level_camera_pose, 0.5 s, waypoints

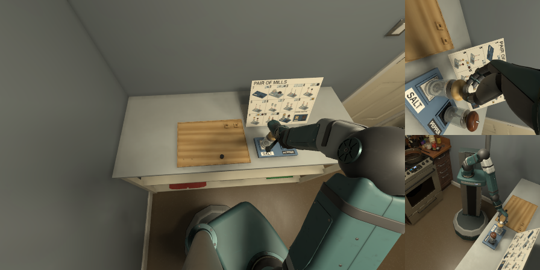R 383 703 388, 47 88 12, -24 0 97, 22, tips 15 28 125, 24 65 126, 7 66 126. Base. Head 62 62. Camera 885, 0 88 47, 100 0 0
R596676347547588512476500597022t500500500i500500500m500500500 B500500500 E500500

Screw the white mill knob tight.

R596676347547588512476500597004t501510498i499495499m500496500
